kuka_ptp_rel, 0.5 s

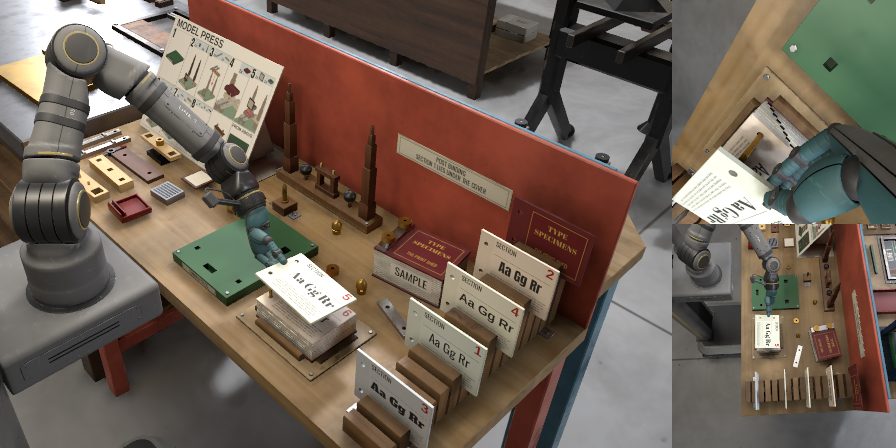R joints -49 42 -62 127 -29 31 -64, 351 -227 980, -7 -100 -4, 3 4 -100, 0, tips 12 33 104, 18 43 105, 7 45 105. Torso joints 592. Base. Camera -235 -948 1765, 56 57 -60, 72 -69 3

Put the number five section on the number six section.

PTP_REL {A1 0.48, A2 0.65, A3 0.53, A4 -0.04, A5 0.15, A6 -0.55, A7 0.33}
SET_thumb({thumb_x 1.0, thumb_y 0.1, thumb_z 1.0})
SET_middle({middle_x -0.6, middle_y -1.1, middle_z -0.3})
